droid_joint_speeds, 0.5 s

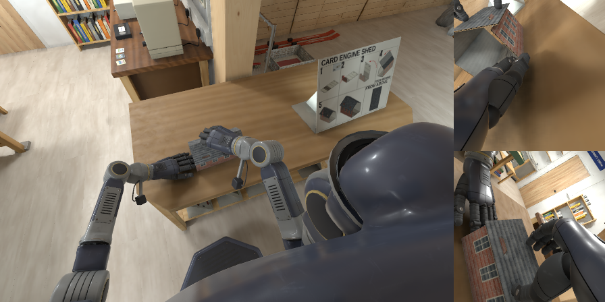R joints 8 -13 -1 122 34 -57 -61, 439 -158 907, 50 -4 -86, 67 66 36, 63, tips 15 8 124, 21 86 125, 4 85 125, -12 86 122, -27 88 109. L joints 21 27 -47 63 73 -68 -85, 459 -6 759, 2 -28 -96, -1 96 -28, 30, tips 55 -104 74, 27 -143 97, 4 -154 101, -18 -145 97, -39 -123 85. Torso joints 600. Base. Camera 91 -31 1448, 48 -25 -84, -45 -89 0

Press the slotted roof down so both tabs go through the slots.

[-0.01, -0.11, 0.01, -0.02, 0.10, 0.20, -0.17, 0.35, 0.000, 0.000, 0.000, 0.000, -0.002, 0.000, 0.000, 0.000, 0.000, 0.000, 0.000, 0.000, 0.000, 0.000, 0.000, 0.00, 0.00, 0.00, 0.00, 0.00, 0.00, 0.00, 0.84, 0.000, 0.000, 0.000, 0.000, 0.000, 0.000, 0.000, 0.000, 0.000, 0.000, 0.000, 0.000, 0.000, 0.000, 0.000, 0.000, 0.000, 0.000, 0.000]
